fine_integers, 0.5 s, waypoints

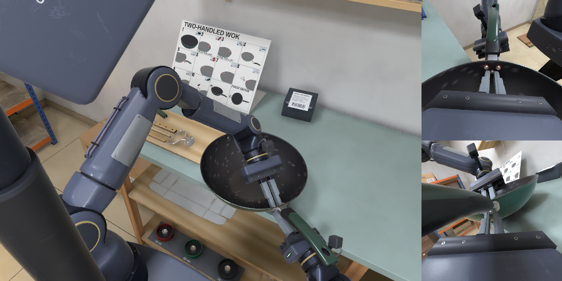R 425 -128 55, 54 84 7, 81 -51 -29, 7. L 446 -103 68, -48 -68 -55, -78 62 -8, 8. Base. Camera -70 -199 746, 64 38 -67, 51 -86 0
42473,-12775,5505,-15956,-5774,-14482,710,44573,-10330,6846,9239,-20136,5973,838,0,0,0

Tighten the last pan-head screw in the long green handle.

42654,-12473,5675,-15923,-5789,-14456,448,44353,-10779,6717,6640,-21562,8253,608,3,3,0
